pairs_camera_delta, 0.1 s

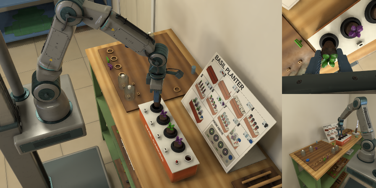R 68 8 1375, 1 69 73, -16 72 -68, 32. Base. Camera 1174, -1 -69 -73

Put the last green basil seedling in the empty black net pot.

position x=+0 y=+15 z=+17 rotation rx=+0.0 ry=+0.0 rz=+0.1 grip=-3 | base forward=+0 left=+0 turn_left=+0.0
